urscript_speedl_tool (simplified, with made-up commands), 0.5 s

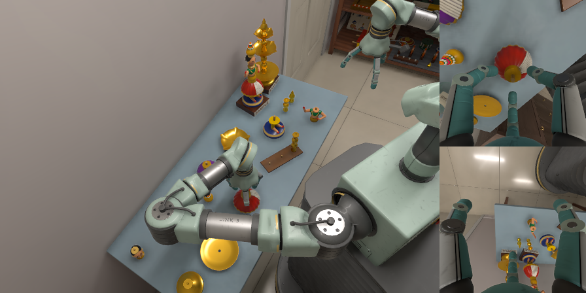R 444 814 877, 0 100 0, -84 0 -54, 142, tips 0 -82 147, 71 41 147, -71 41 147. L -21 965 489, 0 100 0, 85 0 53, 58, tips 0 36 147, 32 -19 147, -32 -19 147. Base. Camera 1048, -9 81 58, 99 11 0

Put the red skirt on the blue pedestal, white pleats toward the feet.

right: speedl(in_tool([0.000, 0.000, 0.000, 0.00, 0.00, 0.00]), a=5)
right: rq_move(0)
right: set_thumb([0.000, 0.000, 0.000])
right: set_index([0.000, 0.000, 0.000])
right: set_middle([0.000, 0.000, 0.000])
left: speedl(in_tool([0.001, 0.001, 0.020, 0.00, 0.00, 0.00]), a=5)
left: rq_move(190)
left: set_thumb([0.000, -0.018, 0.000])
left: set_index([-0.014, 0.008, 0.000])
left: set_middle([0.014, 0.008, 0.000])
set_base([0.000, 0.000, 0.000])
